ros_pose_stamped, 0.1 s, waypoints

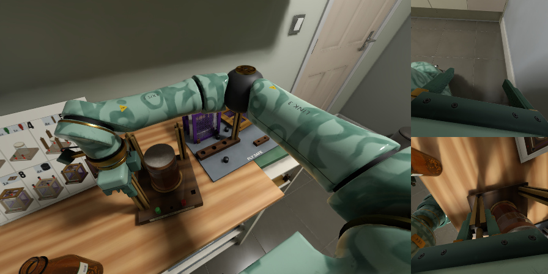R 416 44 973, 0 -1 -100, 99 -16 0, 26. L -97 336 468, -71 -1 -71, 12 98 -13, 110. Base. Head -27 44. Camera 148 -37 1351, 64 -32 -70, -45 -89 0
right_pose: {position: {x: 0.4155, y: 0.0444, z: 0.9734}, orientation: {x: 0.763, y: 0.646, z: -0.003, w: 0.003}}
right_gripper: {position: 0.0256}
left_pose: {position: {x: -0.0974, y: 0.3360, z: 0.4675}, orientation: {x: -0.080, y: -0.920, z: 0.037, w: 0.382}}
left_gripper: {position: 0.1100}
base: {forward: 0.0000, left: 0.0000, turn_left: 0.000}
head: {pan: -0.465, tilt: 0.772}

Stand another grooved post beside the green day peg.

right_pose: {position: {x: 0.4173, y: 0.0438, z: 0.9754}, orientation: {x: 0.759, y: 0.651, z: -0.001, w: 0.000}}
right_gripper: {position: 0.0002}
left_pose: {position: {x: -0.0964, y: 0.3357, z: 0.4682}, orientation: {x: -0.081, y: -0.922, z: 0.034, w: 0.378}}
base: {forward: 0.0001, left: 0.0003, turn_left: 0.000}
head: {pan: -0.458, tilt: 0.772}
